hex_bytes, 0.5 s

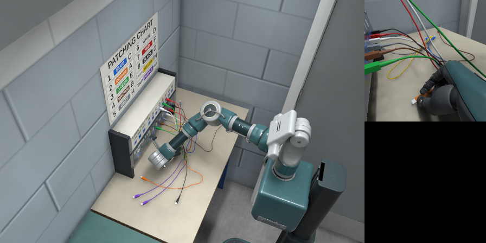R -19 1326 1103, -22 71 67, 90 -11 43, 0, tips 15 38 124, 16 57 126, 6 43 74, -10 41 66, -21 39 60. Base. Camera 1345, 3 72 69, 100 -4 0

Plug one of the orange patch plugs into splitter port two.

7BF7887B28767F2781FFF8008008008017FE7F8800800800800800800800800800800800800
